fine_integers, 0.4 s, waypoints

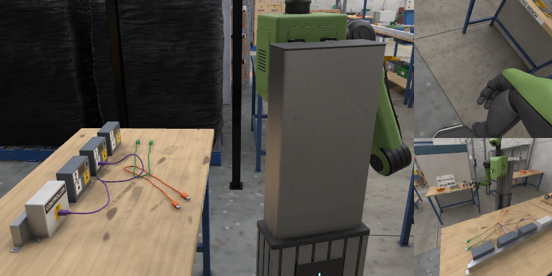R 266 -243 69, -3 36 -93, 11 -93 -36, 32, tips 15 23 124, 24 70 125, 6 71 126, -10 40 66. Base. Camera -898 445 645, 92 -20 -35, -22 -98 -2
26636,-24272,6915,-27728,-1638,61,3213,1483,2326,12442,2362,7011,12538,643,7067,12560,-1003,4025,6577,0,0,0

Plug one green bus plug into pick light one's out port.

26624,-24272,6842,-27765,-1702,114,3200,1492,2251,12446,2388,7024,12566,591,7105,12533,-1006,4021,6503,698,9,290
